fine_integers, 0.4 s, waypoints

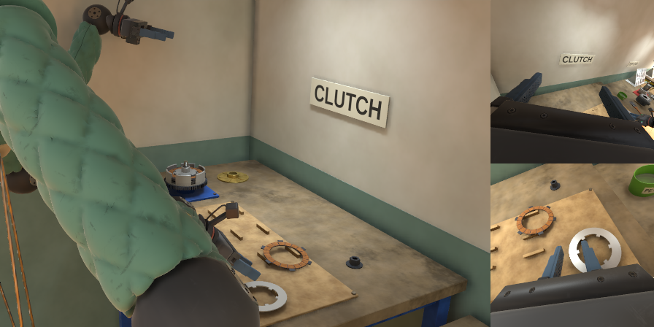R 546 -300 878, 73 -22 -64, -28 -96 0, 35. L 720 348 1299, 74 -65 -18, -66 -75 2, 110. Camera -54 -1024 1416, 59 74 -31, 79 -61 4
54550,-29959,87763,27142,-3925,12646,3488,71958,34790,129927,19844,-7274,16381,11000

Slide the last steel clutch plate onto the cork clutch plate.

55401,-30079,84711,26954,-4182,12719,3488,71967,34804,129916,19826,-7257,16381,11000
